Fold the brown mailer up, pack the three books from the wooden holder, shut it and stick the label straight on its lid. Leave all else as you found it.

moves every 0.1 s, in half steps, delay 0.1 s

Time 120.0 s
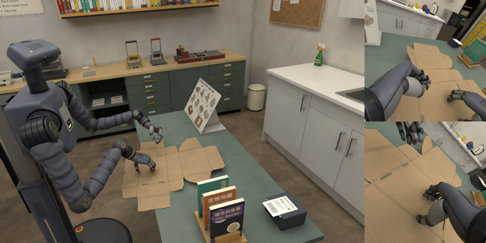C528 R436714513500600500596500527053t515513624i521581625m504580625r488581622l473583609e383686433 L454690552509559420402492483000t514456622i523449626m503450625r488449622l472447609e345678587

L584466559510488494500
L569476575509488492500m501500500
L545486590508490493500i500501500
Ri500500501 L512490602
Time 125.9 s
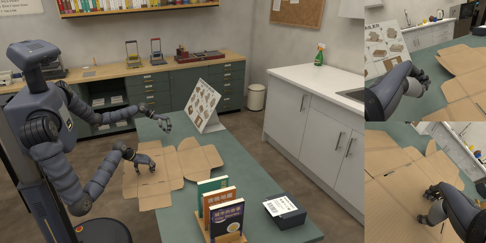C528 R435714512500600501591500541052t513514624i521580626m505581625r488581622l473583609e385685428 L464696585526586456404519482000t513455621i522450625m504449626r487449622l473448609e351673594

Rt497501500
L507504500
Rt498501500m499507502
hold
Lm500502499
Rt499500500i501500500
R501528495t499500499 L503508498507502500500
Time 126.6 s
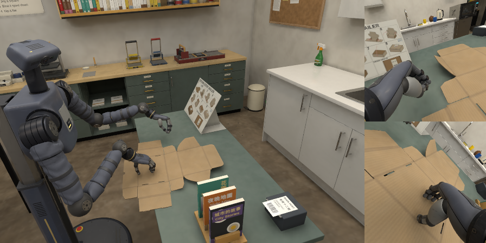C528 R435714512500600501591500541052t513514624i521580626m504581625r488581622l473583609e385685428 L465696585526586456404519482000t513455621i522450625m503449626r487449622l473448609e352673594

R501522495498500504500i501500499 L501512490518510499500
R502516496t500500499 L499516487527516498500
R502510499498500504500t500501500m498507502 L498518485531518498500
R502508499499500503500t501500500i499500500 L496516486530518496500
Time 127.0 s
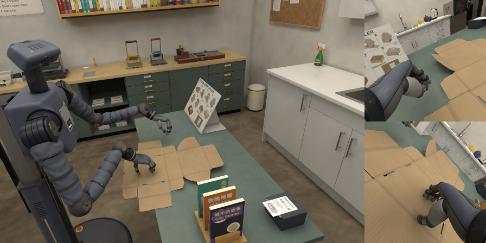C528 R435714512500600501591500541052t513513623i522580625m504581625r488581622l473583609e385685428 L464698584524591467403522492000t513455621i522450625m503449626r487449622l473448609e351672594

Rt502500501 L495516484530518496500
R502506496m499507502 L495516484528518497500
L495518484528518497500
L496528489527514498500
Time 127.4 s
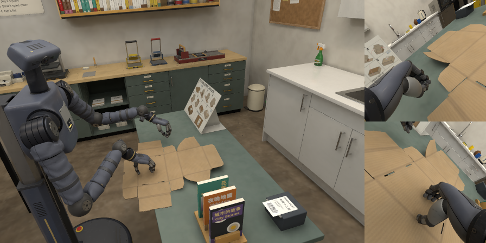C528 R435714512500600501591500541052t515514624i521580625m503581626r488581622l473583609e385685428 L463702581523596484404525511000t513455621i522450625m503449626r487449622l473448609e351672595

R503508498m500506501 L494548490520510498500
L495558491511508498500
Rm500506501 L496556498504504500500
L493540500t501503501
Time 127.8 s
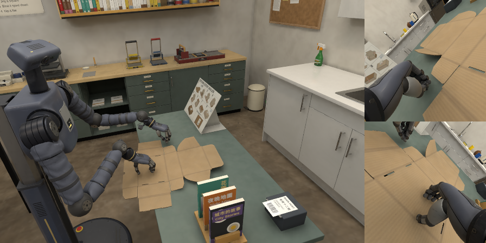C528 R435714512500600501591500541052t515514624i521580625m504581625r488581622l473583609e385685428 L462711580524597495405524521000t513455621i522450625m503449626r487449622l473448609e349673594

Rm500505502 L487520498
L483508499
L482508497
R502508499498502501500m500505501 L480508498499498503500
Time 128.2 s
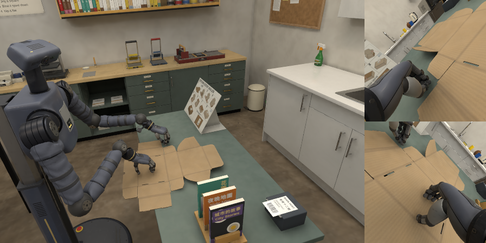C528 R435714512500600501591500541052t515513624i521580625m504581626r488581622l473583609e385685428 L459714579524597495405525521000t513456621i522450625m503449626r487449622l473448609e347674594

R502508499498508501500 L478508502499494503500
R501508502499510503500 L474508504499490503500
R501508502499512503500t501500500 L474508504499490503500
R499508503499512503500 L476508503499490503500m501503499
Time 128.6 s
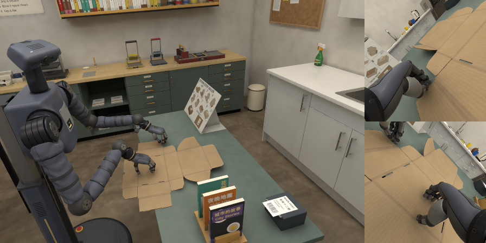C528 R435714512500600501593500536052t514513624i521580625m504582626r488581622l473583609e384685429 L455714580524597496404525516000t513455621i522450625m503448626r487449622l473448609e342675593

R499508503498512501500m500503501 L476508503501490502500t502493497i500506498m501506497
R499508503499510503500 L479508503501490502500t502490496i499508497m501507497
Rt501500500 Lt503488495i498512496m501508497r500504500l500503500
Rm500501501 L502486503t502493498i498508497m501506497
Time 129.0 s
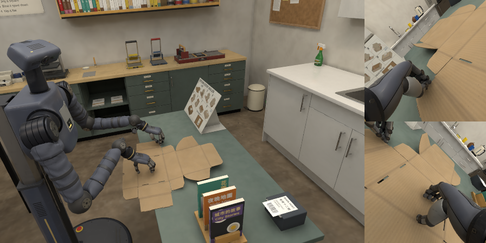C528 R435714513500600501596500528053t515513624i521580625m504582626r488581622l473583609e382686433 L451714580525597498404525510000t513453620i523450625m504449626r487449622l473448609e337677591

L517450506498500501500t502492497r500499500l500499500
L530430510491498501500t503490497i497506497
Rm500501501 L531444512478492502500t503489496i497507497
Rt500501500m500500501 L527466514469488502500t503488495
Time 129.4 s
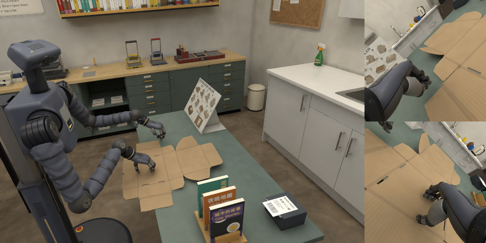C528 R435714513500600501596500528053t515513624i521580625m504582626r488581622l473583609e382686433 L454704581524597494403524507000t513453621i523451625m504449626r487449622l473448609e340675593

L525478515466488502500t504487495i497510496m500507496
L525484515467488503500t504486494i497511495
L525486515469488502500t505485494
Rm500499500 L525484515468486501500t504493497i500507497m501506497
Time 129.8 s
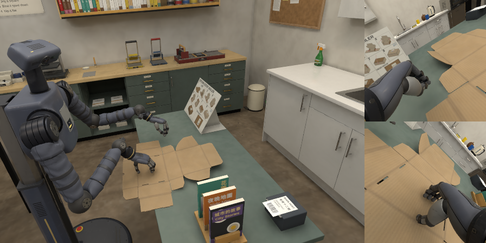C528 R435714513500600501596500528053t515513624i521580625m504582626r488581622l473583609e382686433 L460699584524593473403522493000t512452621i520451625m503448626r487449622l473447609e346674594

L525486515468486501500t503502500i502502499m501503498
L520488509475490501500t503505501i502500500m500502499
L510494505487496501500t502505501
Rm500498501 Lt501504501
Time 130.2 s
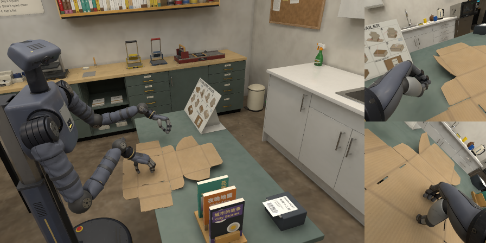C528 R435714513500600501596500528053t515513624i521580625m504582625r488581622l473583609e382686433 L464696586526586456404519481000t513454621i522450625m504448626r487449622l473447609e350674593

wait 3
Rt500502500m500498500
L497500499
Rm500497500 L496498500
hold
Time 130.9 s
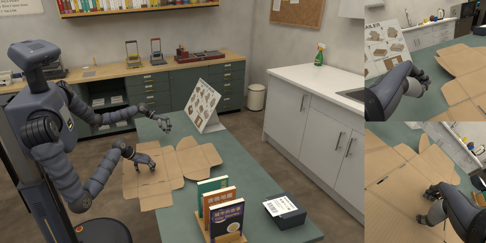C528 R435714513500600501596500528052t515513624i521580625m504581625r488581622l473583609e382686433 L464696586526586456404519481000t513455621i522450625m503449626r487449622l473447609e350673593

L500500500
hold
hold
R499504498e507498496 L498504497508504498500m501502499
R499498498m500496500e516494495 L494510490519508493500
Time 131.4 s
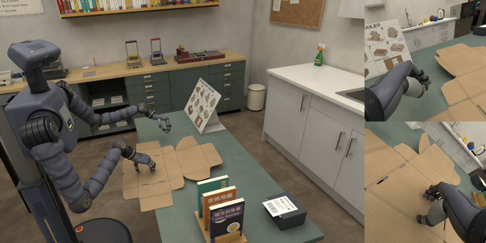C528 R435714513500600501596500528052t515513624i521580625m504581625r488581622l473583609e382686433 L464696586526586456404519481000t513455621i522450625m503449626r487449622l473447609e350673593

R502492499e520492495 L491514485529512490500
R503486501t500499500e523492496 L488514484531514489500
R503488501m500502500e520494498 L489512486528514488500
R500494500 L488516484529514490500i500499500
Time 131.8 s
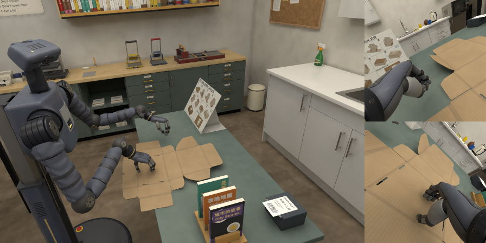C528 R435712513499600500596501528049t515514624i521580625m504578625r488581622l473583609e386685432 L462699583529591472404529495000t513456621i522450625m504449626r487449622l473447609e347674593

L489516486531514489500
Rm500501500 L486516485529514490500
L488528488524512490500
L492546491518510491500i500501500
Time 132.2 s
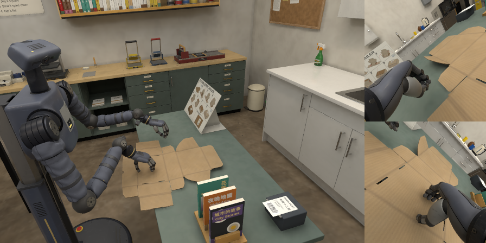C528 R435711513499600501596501528051t515514624i521580625m504580625r488581622l473583609e387684432 L459702581534593489407536511000t513456621i523449625m504449626r487449622l473447609e342675593

L494556494510506497500
L496554498
L492538498
L485516498
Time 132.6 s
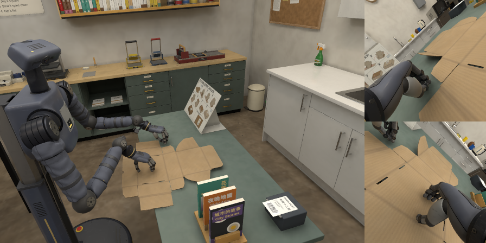C528 R436711513499600500596501528051t515514624i521580625m504580625r488581622l473583609e387684432 L458714580536593493409537517000t513456621i523449626m504449626r487449622l473447609e340676592

L479502496
L479500496500498500500
L481500495
L481500495500496500500
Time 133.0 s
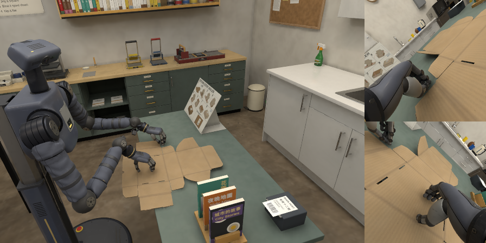C528 R435711513499600500596501528051t515514624i521580625m504580625r488581622l473583609e387684432 L454714579537593493409537516000t513456621i523449626m504449626r487449622l473447609e336676592

L479502496
L478502495500494500500i499501500
L478502495500494500500
L480500494500492500500
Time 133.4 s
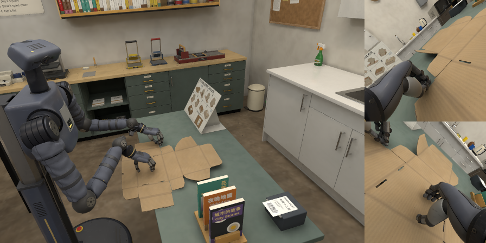C528 R435711513499600501596501528051t515514624i521580625m504580625r488581622l473583609e387684432 L450714578537593495408537513000t513456621i522449626m504449626r487449622l473447609e331678589

L486500497i500502499
hold
L504476502
L514434503e516500504
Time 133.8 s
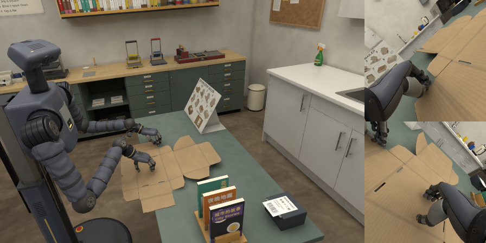C528 R435711513499600501596501528051t515514624i521580625m504580625r488581622l473583609e387684432 L447714578537593496408537510000t513456621i523449626m504449626r487449622l473447609e328679586

L523422507492496502500
L531444512479492508500
L533470515469490511500
L534482517467490511500i499502500
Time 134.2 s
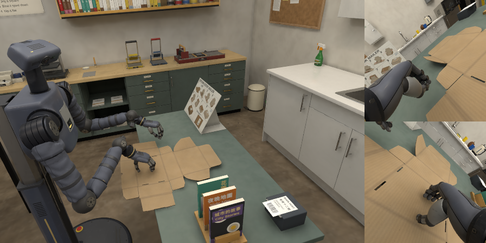C528 R435711513499600501596501528051t515514624i521580625m504580625r488581622l473583609e387685432 L452701579534593488406535503000t513457622i523449625m504449626r487449622l473447609e334679588

L533486515467490511500
L530486515467490511500
L529486513467490511500
L530486515468490512500
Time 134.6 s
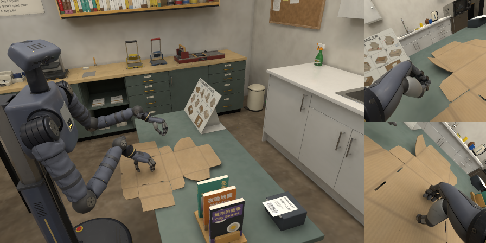C528 R435711513499600501596501528051t515514624i521580625m504580625r488581622l473583609e387685432 L459698582528590467404526488000t513457622i522450626m504449626r487449622l473447609e343677589

L523488512477492509500
L510494505490496503500
Lt500500501
hold
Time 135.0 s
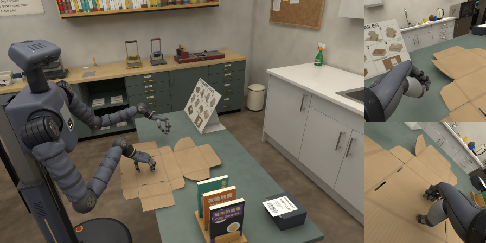C528 R436711513499600500596501528051t515514624i521580625m504580625r488581622l473583609e387685432 L463696584525586456404519481000t513457622i522450626m504449626r487449622l473447609e350676590

hold
hold
R488508488502502487500 L511506503487496501500
R477516477505504474500 L522508505475492501500
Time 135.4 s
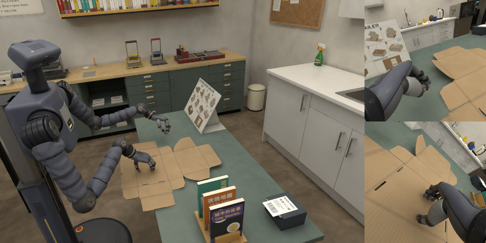C528 R436711513500600501596500528051t515514624i521580625m504580625r488581622l473583609e387685432 L463696583525586456404519481000t513457622i522449626m504449626r487449622l473447609e350676590

R475520478506504468500 L527510507471490501500
R483518487508502470500 L529512506472490503500
R490518495508500470500 L538522505473490502500
R493516497508500470500t499498500 L549534503475490501500
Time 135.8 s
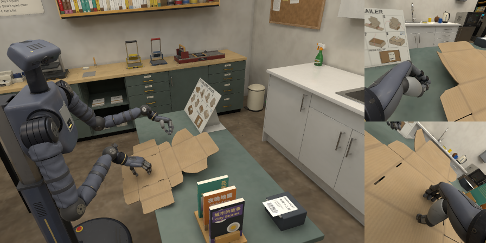C528 R432715509522597506594477525050t516514624i521580625m504580625r488581622l473583609e379685423 L469698584528575440405512471000t513457622i522449626m504449626r487449622l473447609e355676587

R493516497508500470500 L556546497484494500500
R496516498508500470500e482496483 L560550487493496500500
R499514498505500481500i500501500 L551536457
Ri500501500 L538518428
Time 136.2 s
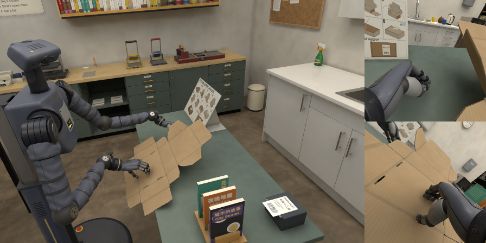C528 R431716509543590511587456523052t515513624i521580625m504580625r488581622l473583609e373685418 L481707582530568433406508466000t513457622i522449626m504449626r487449622l473447609e367673582

R502508499i500501501 L532506413e514506468
L532498413e512500488
L532492413e516494495
R504508500498500504500 L530492421e520490498
